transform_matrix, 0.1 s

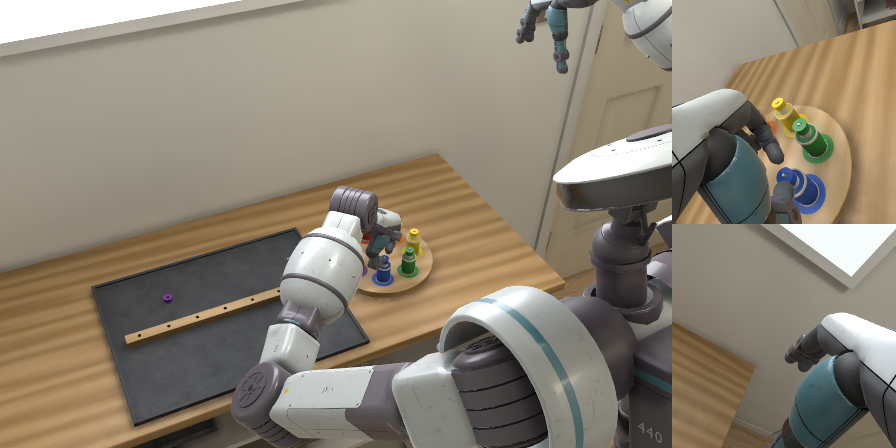R 695 -401 531, 0 0 -100, 99 -14 0, 119, tips 21 -14 152, 30 130 154, 6 130 155. L 714 -43 82, -1 -1 -100, -55 83 0, 12, tips 24 -36 133, 26 -81 136, 9 -54 91. Camera -356 694 1272, 66 -38 -64, -49 -87 1
right matrix: 0.138 0.990 0.002 0.695 0.990 -0.138 -0.001 -0.401 0.000 0.002 -1.000 0.531; gripper: 0.119; thumb: 0.021 -0.014 0.152; index: 0.030 0.130 0.154; middle: 0.006 0.130 0.155
left matrix: -0.833 -0.553 -0.011 0.714 -0.553 0.833 -0.008 -0.043 0.013 0.000 -1.000 0.082; gripper: 0.012; thumb: 0.024 -0.036 0.133; index: 0.026 -0.081 0.136; middle: 0.009 -0.054 0.091

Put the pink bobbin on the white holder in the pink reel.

left matrix: -0.852 -0.523 -0.011 0.714 -0.523 0.852 -0.007 -0.042 0.013 0.000 -1.000 0.099; thumb: 0.024 -0.035 0.133; middle: 0.009 -0.054 0.093
